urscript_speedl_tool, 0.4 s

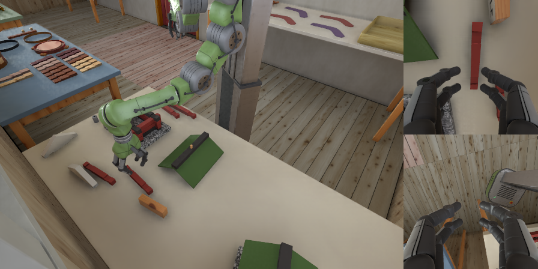R -152 540 1434, 0 100 0, 63 0 -78, 33, tips 19 -25 146, 18 24 146, -18 24 147, -18 -24 147. L -259 685 535, 0 100 1, -69 1 -73, 37, tips 19 26 146, 18 -27 147, -18 -27 146, -18 27 146. Base. Camera 756, 0 70 72, 100 0 0

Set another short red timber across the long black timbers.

speedl(in_tool([-0.001, 0.001, -0.001, 0.00, 0.00, 0.00]), a=5) # right
rq_move(188) # right
set_thumb([0.000, 0.000, 0.000]) # right
set_index([0.000, 0.000, 0.000]) # right
set_middle([0.000, 0.000, 0.000]) # right
set_ring([0.000, 0.000, 0.000]) # right
speedl(in_tool([0.044, 0.022, 0.038, 0.00, 0.00, 0.00]), a=5) # left
rq_move(179) # left
set_thumb([0.000, 0.000, 0.000]) # left
set_index([0.000, 0.000, 0.000]) # left
set_middle([0.000, 0.000, 0.000]) # left
set_ring([0.000, 0.000, 0.000]) # left
set_base([0.000, 0.000, 0.000])
